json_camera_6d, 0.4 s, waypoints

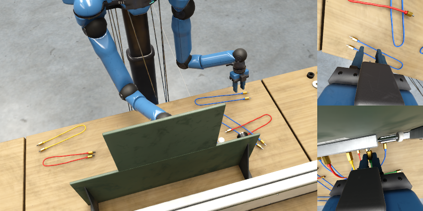R 56 242 1401, 13 78 61, -97 24 -10, 15. L 464 -100 1672, 16 74 65, -91 36 -19, 37. Base. Camera 1473, -6 -57 -82
{"right": {"position": [0.056, 0.242, 1.401], "rotation": [0.226, 0.572, -0.789, -0.965, 0.242, -0.101], "gripper": 0.015}, "left": {"position": [0.464, -0.100, 1.672], "rotation": [0.378, 0.564, -0.734, -0.912, 0.363, -0.191], "gripper": 0.037}, "base": [0.000, 0.000, 0.000]}

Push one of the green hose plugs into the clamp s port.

{"right": {"position": [0.058, 0.249, 1.394], "rotation": [0.231, 0.568, -0.790, -0.964, 0.246, -0.105], "gripper": 0.000}, "left": {"position": [0.464, -0.098, 1.672], "rotation": [0.378, 0.565, -0.734, -0.912, 0.363, -0.191], "gripper": 0.037}, "base": [0.001, 0.000, 0.000]}
